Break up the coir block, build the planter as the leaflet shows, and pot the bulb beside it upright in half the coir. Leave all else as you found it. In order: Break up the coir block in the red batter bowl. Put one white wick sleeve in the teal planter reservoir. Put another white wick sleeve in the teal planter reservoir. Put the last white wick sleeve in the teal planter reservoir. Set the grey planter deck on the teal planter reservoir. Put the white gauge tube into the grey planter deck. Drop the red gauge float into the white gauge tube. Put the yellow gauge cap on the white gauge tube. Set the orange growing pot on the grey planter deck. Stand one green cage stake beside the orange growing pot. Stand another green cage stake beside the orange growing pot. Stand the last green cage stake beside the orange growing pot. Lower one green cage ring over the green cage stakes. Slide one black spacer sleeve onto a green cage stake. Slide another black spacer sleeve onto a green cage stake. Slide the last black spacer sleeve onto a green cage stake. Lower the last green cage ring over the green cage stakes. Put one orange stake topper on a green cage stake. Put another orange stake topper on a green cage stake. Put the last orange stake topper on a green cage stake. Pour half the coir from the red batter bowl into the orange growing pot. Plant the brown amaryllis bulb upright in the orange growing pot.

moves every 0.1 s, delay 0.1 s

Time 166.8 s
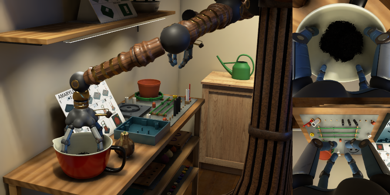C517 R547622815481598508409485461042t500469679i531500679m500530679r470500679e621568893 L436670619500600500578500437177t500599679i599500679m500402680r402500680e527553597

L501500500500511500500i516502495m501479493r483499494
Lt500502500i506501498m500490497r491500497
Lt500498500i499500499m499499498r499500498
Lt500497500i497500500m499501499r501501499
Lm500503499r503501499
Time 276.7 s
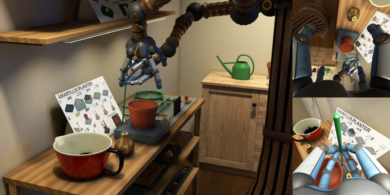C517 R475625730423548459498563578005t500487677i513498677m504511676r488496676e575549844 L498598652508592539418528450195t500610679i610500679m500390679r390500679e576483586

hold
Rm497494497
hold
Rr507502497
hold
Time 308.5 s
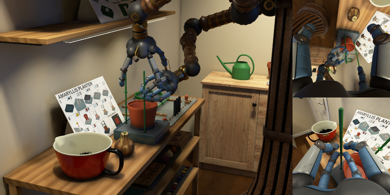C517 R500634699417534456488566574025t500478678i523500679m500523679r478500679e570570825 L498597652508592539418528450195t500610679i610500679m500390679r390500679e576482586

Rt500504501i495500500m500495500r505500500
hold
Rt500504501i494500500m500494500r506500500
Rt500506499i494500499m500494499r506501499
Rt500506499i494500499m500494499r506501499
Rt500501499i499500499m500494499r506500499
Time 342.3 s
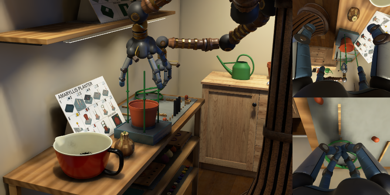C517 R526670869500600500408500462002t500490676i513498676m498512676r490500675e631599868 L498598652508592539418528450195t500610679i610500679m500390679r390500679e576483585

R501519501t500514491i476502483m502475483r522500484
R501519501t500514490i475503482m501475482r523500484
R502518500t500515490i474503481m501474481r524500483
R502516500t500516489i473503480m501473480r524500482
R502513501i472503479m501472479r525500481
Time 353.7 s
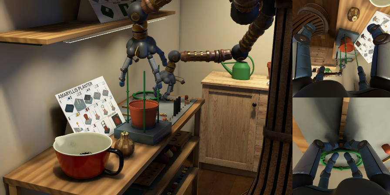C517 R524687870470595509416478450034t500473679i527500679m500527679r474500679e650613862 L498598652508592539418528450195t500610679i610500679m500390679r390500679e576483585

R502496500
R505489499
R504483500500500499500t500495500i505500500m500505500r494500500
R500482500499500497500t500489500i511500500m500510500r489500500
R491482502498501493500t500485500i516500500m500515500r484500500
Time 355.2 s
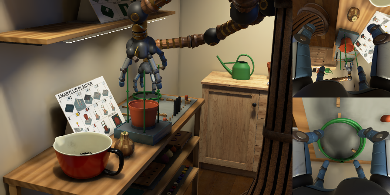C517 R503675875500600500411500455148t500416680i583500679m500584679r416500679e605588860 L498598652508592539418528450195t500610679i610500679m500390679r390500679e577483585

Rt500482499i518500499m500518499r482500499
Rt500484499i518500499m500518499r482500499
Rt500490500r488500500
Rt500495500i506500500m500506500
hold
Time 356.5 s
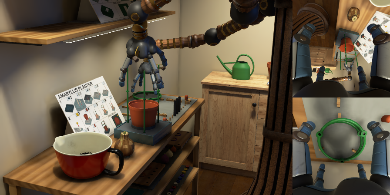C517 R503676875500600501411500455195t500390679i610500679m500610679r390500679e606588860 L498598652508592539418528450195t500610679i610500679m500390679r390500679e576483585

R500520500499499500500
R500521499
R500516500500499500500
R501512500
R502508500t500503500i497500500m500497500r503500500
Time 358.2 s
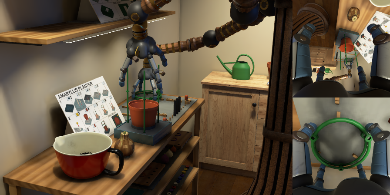C517 R502684875500600500411500454188t500395680i603500680m500603680r396500680e603591856 L498598652508592539418528450195t500610679i610500679m500390679r390500679e577483585

R501483500
hold
hold
hold
R510491481500501500500e510503506
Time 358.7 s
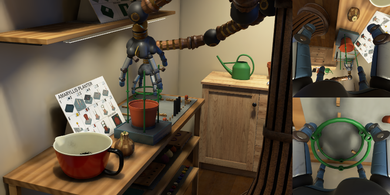C517 R502678875500600500411500454188t500395680i603500680m500603680r396500680e604589858 L498597652508592539418528450195t500610679i610500679m500390679r390500679e576483585

R518483462
R522480455500501500500
R522480454
R522481453499501499500
R521481454499501499500m501484503r515499503e510509500
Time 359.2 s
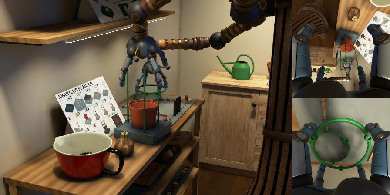C517 R509671859499600501411500455188t500395680i603500680m500603680r396500680e615595862 L498597652508592539418528450195t500610679i610500679m500390679r390500679e577483585

R520480454499501499500e507507499
R520479454499501499500e503507497
R519477455499502499500e500506495
R517475457e495502495
R514473458499501499500e489487503
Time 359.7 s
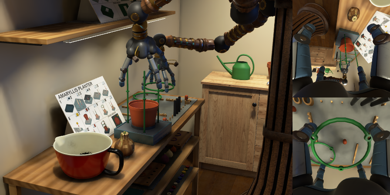C517 R521659831499600501409500458188t500395680i604500680m500603680r396500680e621600861 L498598652508592539418528450195t500610679i610500679m500390679r390500679e576483585

R512471458e483470513
R510469460499501499500e478460515
R509467461499501499500e476461511
R507465462499501499500e473464504
R505463463499501499500e472465500
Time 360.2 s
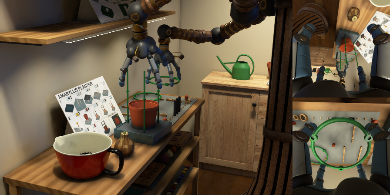C517 R526643809500600501408500460188t500395680i604500680m500603680r396500680e613586866 L498598652508592539418528450195t500610679i610500679m500390679r390500679e576483585

R503461463499501500500e470462497
R501459464499501500500e470460495
R499457466499501499500e469458492
R498457467499501499500i484499503m502485503e469455489
R496459465499501500500e470456485
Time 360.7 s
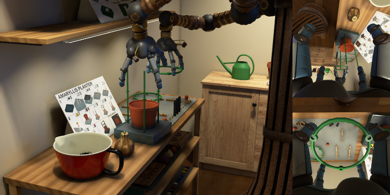C517 R527622789500600500407500462188t500395680i604500680m500603680r396500680e597565865 L498598652508592539418528450195t500610679i610500679m500390679r390500679e576483586

R494462464499501500500e471465480
R492466464499501500500e472477475
R490471463499502500500e473483472
R487476461
R484481460500501500500
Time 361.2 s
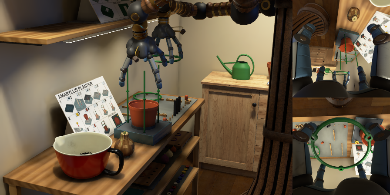C517 R523602769500600500406500465188t500395680i604499680m501603680r396500680e582547854 L498598652508592539418528450195t500610679i610500679m500390679r390500679e576483586

R481486459i484500504r515498504
R479490458499501501500e475490459
R477494457499501501500e477492457
R475498456500501501500e477494451
R473500455500502501500e479495448
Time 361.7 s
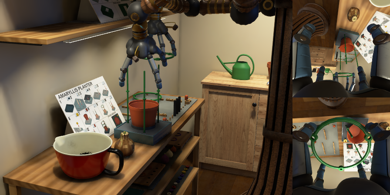C517 R511596745501600500406501467188t500395680i604499680m501603680r396500680e567542832 L498598652508592539418528450195t500610679i610500679m500390679r390500679e576482586

R473500456e483496449
R477505462e488498456
R483510470499501502500e491500464
R491508484e495504478
R498502496e498502491
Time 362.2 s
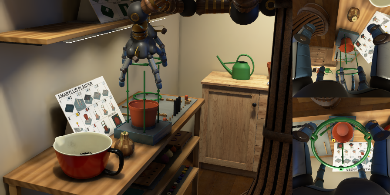C517 R498597724502600500405502469188t500395680i604499680m501603680r396500680e559540807 L498598652508592539418528450195t500610679i610500679m500390679r390500679e576482586

hold
R502500502t501511502r514497503
Rt501511502i483501504
Rt501511503
R502501500t501511503r514498503
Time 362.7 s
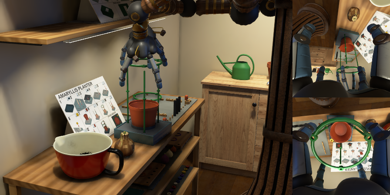C517 R496599722500600499405500469188t500395680i604499680m501602680r396499680e559540806 L498597652508592539418528450195t500610679i610500679m500390679r390500679e577482586

R503505502501500500500t501511503
R503507503t501511502
R502507502t501511502
R502506502t501511503i483500504
R502506501t501511503
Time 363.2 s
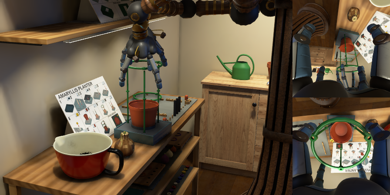C517 R496602722501600500405501469188t500395679i604499680m501602680r396499680e559542806 L498598652508592539418528450195t500610679i610500679m500390679r390500679e577483586

R502505500t501511503
R502505500t501511503
R502505501t501511503
R502505501t501511503
R501504501t502511503m501486504
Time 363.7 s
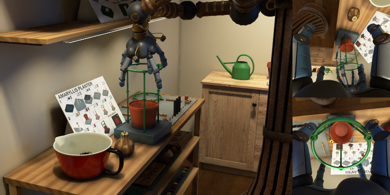C517 R496606722501600500405501469188t500395679i604499680m501602680r396499680e559544806 L498598652508592539418528450195t500610679i610500679m500390679r390500679e577483586

Rt502511503
Rt502512503
R502499500t502512503m501486503r513498503
Rt502512503
R502505500t502512503
R502518500t502512503
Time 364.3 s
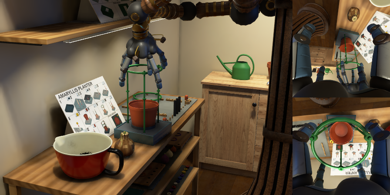C517 R496607722501600500405500469188t500394680i604499680m501602680r396499680e559545806 L498598652508592539418528450195t500610679i610500679m500390679r390500679e577483586

R501528501t502512503e501513496
R501530501t502512503e501512496
R502530501t502512503m501487503
R502530501t502511503
R502530501t502512503i482501504
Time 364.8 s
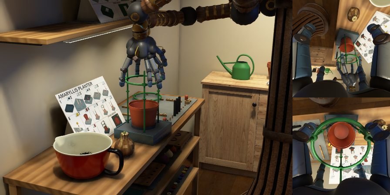C517 R496621722501600500405501469188t500394680i604499680m501602680r396499680e560552806 L498598652508592539418528450195t500610679i610500679m500390679r390500679e576482586

R502529500t502512503
R501527500t502512503
R501519500500500501500t502512503e501507495
R502511501t502512503
R502503501t502512503i482500504
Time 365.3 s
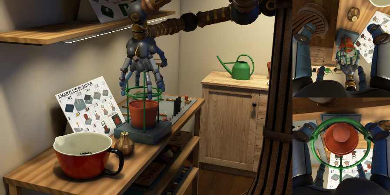C517 R496637722501600500405501469188t500394680i603499680m500602680r396499680e561560804 L498598652508592539418528450195t500610679i610500679m500390679r390500679e576482586

Rt502512503
Rt502512503
Rt502512503
Rt501507502i490500503m501493502r507499502
Rt500501500i499500500m500499500r501500500
Rt500499500i501500500m500501500r499500500
Rt500498500i501500500m500501500r498500500
Ri502500501m500502501
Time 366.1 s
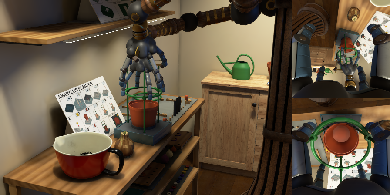C517 R496638723500600500405500469192t500393679i606499679m500604680r394499679e561560805 L498598652508592539418528450195t500610679i610500679m500390679r390500679e576482586

Rt500498501m500502501
Rt500499500
Rt500499500m500501500r499500500
R501493500t500506499i497501498m500498498r504501499
R501482500t500511499i492501498m500492498r510501499
R502471500t500511500i491501499m500491499r511501500
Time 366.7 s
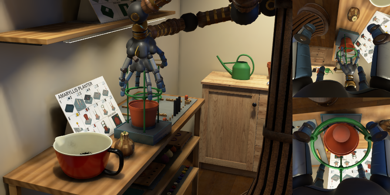C517 R496637723500600500405500469194t500392679i606499680m500606680r394499679e561560805 L498598652508592539418528450195t500610679i610500679m500390679r390500679e576482586

R502464500t500496500i505501500m500490500r511500500
R502460501t500491500m500489500r512500500e496479499
R502459501m500489500r511500500e495476497
R502459500m500489500r511500500e496478496
R501460500m500489500r512500500e496479494
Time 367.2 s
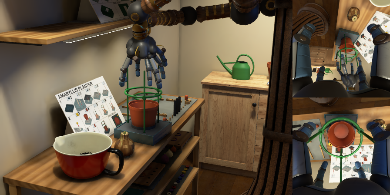C517 R496618722500600500405500469177t500392679i608500679m500589679r412500679e560550806 L498598652508592539418528450195t500610679i610500679m500390679r390500679e576482586

R502462502m500489500r512500500
R505466505m500489500r512500500
R512477514m500489500r512500500
R521492529500499500500m500488500r512500500e507501529
R528506539m500488500r512500500e512506541
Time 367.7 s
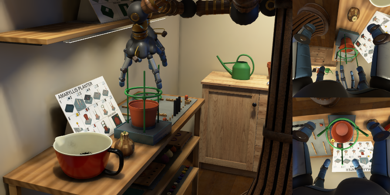C517 R498599725500600500405500469162t500392679i608500679m500573679r429500679e560541810 L498598652508592539418528450195t500610679i610500679m500390679r390500679e576482586

R529515542500499499500m500488500r512500500
R527521541500499499500m500488500r512500500
R526524539500499499500m500488500r512500500
R525526538m500487500r512500500e520517535
R525526539501499499500m500487500r512500500e523515536
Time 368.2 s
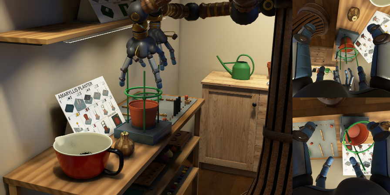C517 R511606745499600500405499467146t500392679i608500679m500557679r445500679e569549834 L498597652508592539418528450195t500610679i610500679m500390679r390500679e576482586

R524525540m500487500r513500500e524517533
R525526539500499499500m500487500r513500500e526517532
R525526539m500487500r513500500e528515532
R525525539500499500500m500487500r511500500e529514530
R524525539m500493499r506500499e531513529
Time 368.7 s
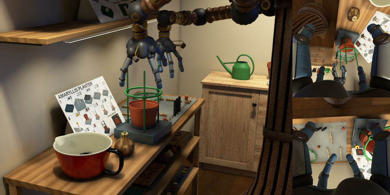C517 R525622768500600500406500466125t500392679i608500679m500536680r466500679e585558855 L498598652508592539418528450195t500610679i610500679m500390679r390500679e576483586

R524526538500499499500t500502500r502500499
R523527538t500519501i493500502m500495497r506500497
R523529537501499500500t500515500i499500500m500498500r502500500
R522530536501499500500t500515499i494500499e533511521
R522532535500499500500t500512499i491500499e533509519
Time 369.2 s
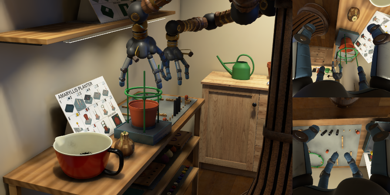C517 R537636787500600500407500464105t500403680i605500680m500527678r474500678e604566870 L498598652508592539418528450195t500610679i610500679m500390679r390500679e576483585

R521533534500499500500t500515499i490500499e533512516
R520534533t500517500i489500499e532513513
R517535529501499500500t500515500i489500500
R513535521t500513500i488500500
R508528512t500512500i487500500
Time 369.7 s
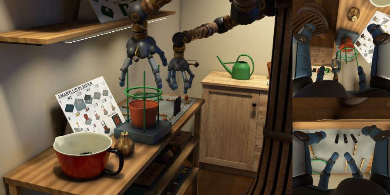C517 R548657808500600500408500462079t500428679i590500679m500527679r473500679e623573879 L498597652508592539418528450195t500610679i610500679m500390679r390500679e576483585

R504513505500500500500t500512500i488500500
Rt500512500i488500500
R502499500t500512500i488500500
Rt500512500i488500500
Rt500512500i488500500
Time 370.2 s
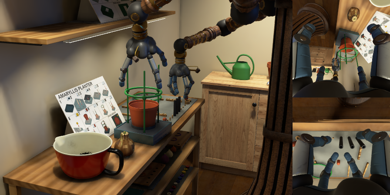C517 R550664811500600500408500461060t500447679i572500679m500527679r473500679e627576879 L498598652508592539418528450195t500610679i610500679m500390679r390500679e576483585

Rt500512500i488500500
Rt500512500i488500500
Rt500512500i488500500
Rt500511500i488500500
Rt500505500i488500500
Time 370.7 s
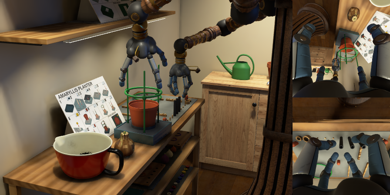C517 R550664811500600500408500461041t500466679i554500679m500527679r473500679e627576879 L498598652508592539418528450195t500610679i610500679m500390679r390500679e576483586

Rt500504500i488500500
Ri488500500
Ri488500500
Ri488500500
Rt500503499i497500499m500496499r504500499
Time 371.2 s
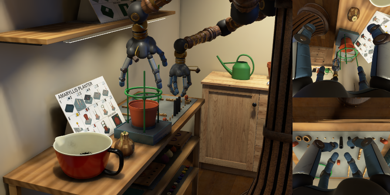C517 R550664811500600500408500461034t500474679i536500679m500527679r473500679e627576880 L498598652508592539418528450195t500610679i610500679m500390679r390500679e576483586

Rt500506497i494500496m500490496r509500496
Rt500499500i496500500m499500500r499500500
Rm500503501
hold
hold
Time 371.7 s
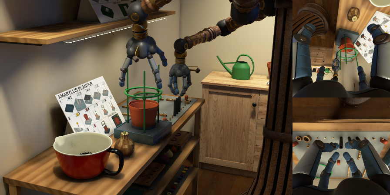C517 R550664811500600500408500461030t500475678i528500679m500524678r476500678e627576880 L498598652508592539418528450195t500610679i610500679m500390679r390500679e576483586

hold
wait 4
R501512501
R501524500
R502527500e498511494
R502525501500500500500
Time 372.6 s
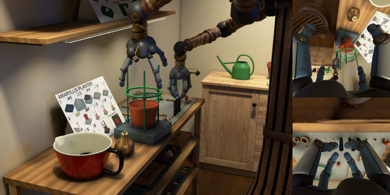C517 R550670811500600500408500461033t500473679i527500679m500526678r474500678e627579878 L498598652508592539418528450195t500610679i610500679m500390679r390500679e576483586

R502520500
R502513500
R502506500
hold
hold
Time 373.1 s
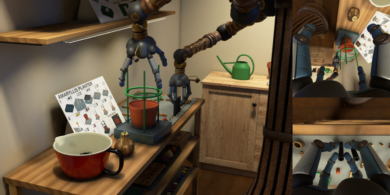C517 R550679811500600500408500461033t500473679i527500679m500526678r474500678e627583876 L498598652508592539418528450195t500610679i610500679m500390679r390500679e576483586

Rt500502500i497500500m500498500r502500500
Rt500505500i495500500m500496500r504500500
Ri495500500
Rt500505500i494500499m500495500r504500500
Rt500505500i494500499m500495500r504500500
Rt500505500i495500500r504500500
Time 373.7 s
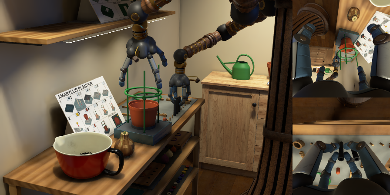C517 R550679811500600500408500461025t500478679i523500679m500523679r477500678e627583876 L498598652508592539418528450195t500610679i610500679m500390679r390500679e576483586

Rt500505500i496500500m500495500r504500500
Rt500505500i495500500m500495500r505500500
Rt500505500i495500500m500495500r505500500
Rt500500499i497500500m500499500r505500500
Rt500502499i498500499m500497499r502500499
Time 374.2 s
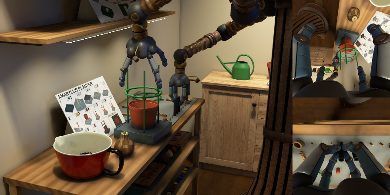C517 R550679811500600500408500461012t500485680i516500679m500517680r483500679e627583876 L498598652508592539418528450195t500610679i610500679m500390679r390500679e576483586

Rt500508496i490500494m500489494r509500495
Rt500514493i482500489m500481489r517500490
Rt500516490i477500485m500476485r521500486
hold
Rt500515491i479499487m500477486
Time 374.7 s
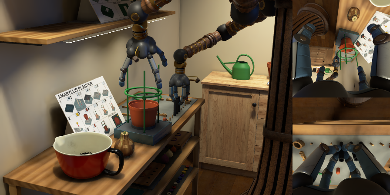C517 R550679811500600500408500461009t500487678i514501678m500516679r485500678e627583876 L498598652508592539418528450195t500610679i610500679m500390679r390500679e576483586

R501497500
R501483500r520500488
R501467500
R500457496500501500500e493480506
R498451492500503500500e489478505
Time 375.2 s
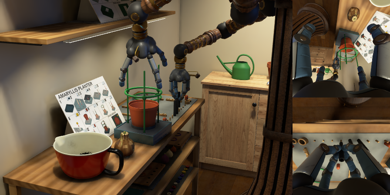C517 R550670810500600500408500462009t500487678i514500678m500516679r485500678e627580878 L498598652508592539418528450195t500610679i610500679m500390679r390500679e576483585

R496449488500504500500e486480502
R495450486500505500500e482481499
R494453480500505499500e477483495
R492456473500505499500e471486490
R489461467500505500500e466487485
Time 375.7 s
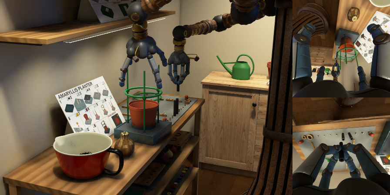C517 R547643802500600500405500470009t500487678i514500678m500516679r485500678e619569879 L498597652508592539418528450195t500610679i610500679m500390679r390500679e576483585

R488466461500504500500e462489480
R487468458499504500500e460489476
R486469458500505500500e460490473
R486469458500505500500e460488470
R487469457499504500500e462486469
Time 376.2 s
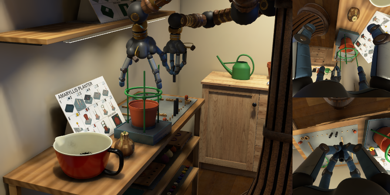C517 R539624780500600501402500479009t500487678i514500678m500516679r485500678e599562868 L498598652508592539418528450195t500610679i610500679m500390679r390500679e576483586

R488469457499504500500e465485469
R487469458500505501500e466484466
R487469458500505501500e467484463
R487468458500504500500e469469466
R487469458499504500500e471460465
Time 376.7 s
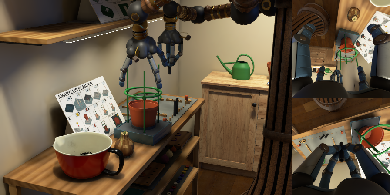C517 R531607756500600501401500487009t500487678i514500678m500516679r485500678e579553849 L498598652508592539418528450195t500610679i610500679m500390679r390500679e576483586

R486468458499505501500e475468464
R487468458499505501500e477477460
R487469458500504501500
R485471459500504500500
R483475459499505500500
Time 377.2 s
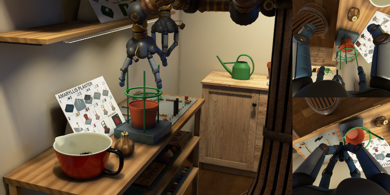C517 R522590732500600501400500496009t500487678i514500678m500516679r485500678e565537828 L498598652508592539418528450195t500610679i610500679m500390679r390500679e577483586

R479481459499505501500t500514492i479500487m501477485e486486454
R475488460500505501500e488487452
R470495462500504501500e490492450
R466502463500504502500e492497447
R469509467500504502500e495501451
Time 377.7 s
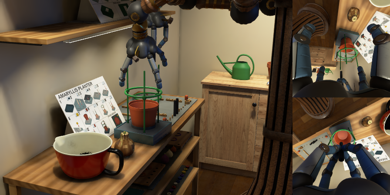C517 R510583711502600500400502504009t500486679i514500678m500515679r485500678e558529802 L498597652508592539418528450195t500610679i610500679m500390679r390500679e576482586

R475512474499503502500
R486508487499502502500
hold
R501500503
hold
